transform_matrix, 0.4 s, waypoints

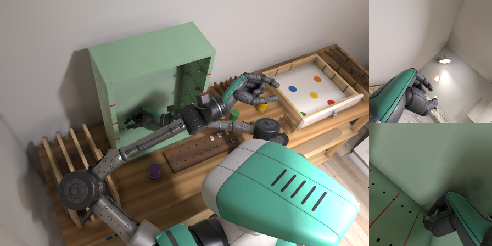R 639 120 117, -3 97 -23, 100 2 -2, 2, tips 15 33 124, 16 57 126, 6 43 69, -10 41 61, -22 40 56. L 282 -159 574, -63 -77 11, -76 58 -30, 9, tips 15 -30 124, 15 -65 125, 7 -43 74, -10 -40 66, -22 -39 59. Base. Camera -32 327 1126, 47 -34 -81, -46 -88 10
right matrix: 0.018 1.000 -0.026 0.639 0.234 0.021 0.972 0.120 0.972 -0.023 -0.234 0.117; gripper: 0.002; thumb: 0.015 0.033 0.124; index: 0.016 0.057 0.126; middle: 0.006 0.043 0.069; ring: -0.010 0.041 0.061; little: -0.022 0.040 0.056
left matrix: -0.161 -0.761 -0.628 0.282 0.272 0.577 -0.770 -0.159 0.949 -0.295 0.114 0.574; gripper: 0.009; thumb: 0.015 -0.030 0.124; index: 0.015 -0.065 0.125; middle: 0.007 -0.043 0.074; ring: -0.010 -0.040 0.066; little: -0.022 -0.039 0.059
base: 0.000 0.000 0.000

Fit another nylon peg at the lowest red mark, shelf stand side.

right matrix: 0.033 0.999 0.000 0.650 0.199 -0.007 0.980 0.139 0.979 -0.032 -0.200 0.116; gripper: 0.000; thumb: 0.016 0.038 0.123; index: 0.017 0.051 0.124; little: -0.021 0.040 0.056
left thumb: 0.015 -0.029 0.124; index: 0.015 -0.064 0.125; ring: -0.010 -0.041 0.065; little: -0.021 -0.039 0.059
